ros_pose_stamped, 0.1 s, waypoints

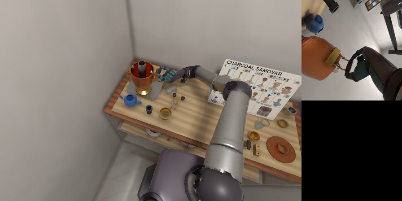R 548 321 250, 0 96 27, -100 0 0, 30, tips 16 15 124, 16 76 125, 6 45 62, -10 43 55, -22 42 50. Base. Camera 7 178 856, 48 18 -86, 35 -94 0
pose: {position: {x: 0.5479, y: 0.3210, z: 0.2500}, orientation: {x: -0.426, y: 0.427, z: 0.566, w: 0.561}}
gripper: {position: 0.0305}
thumb: {thumb_x: 0.0162, thumb_y: 0.0150, thumb_z: 0.1245}
index: {index_x: 0.0161, index_y: 0.0755, index_z: 0.1253}
middle: {middle_x: 0.0062, middle_y: 0.0454, middle_z: 0.0622}
ring: {ring_x: -0.0105, ring_y: 0.0433, ring_z: 0.0554}
little: {little_x: -0.0219, little_y: 0.0418, little_z: 0.0505}
base: {forward: 0.0000, left: 0.0000, turn_left: 0.000}

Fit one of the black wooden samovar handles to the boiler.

pose: {position: {x: 0.5491, y: 0.3203, z: 0.2455}, orientation: {x: -0.426, y: 0.426, z: 0.566, w: 0.563}}
gripper: {position: 0.0156}
thumb: {thumb_x: 0.0186, thumb_y: 0.0451, thumb_z: 0.1174}
index: {index_x: 0.0189, index_y: 0.0466, index_z: 0.1172}
middle: {middle_x: 0.0062, middle_y: 0.0454, middle_z: 0.0621}
ring: {ring_x: -0.0103, ring_y: 0.0428, ring_z: 0.0555}
little: {little_x: -0.0215, little_y: 0.0417, little_z: 0.0505}
base: {forward: -0.0002, left: 0.0003, turn_left: 0.000}
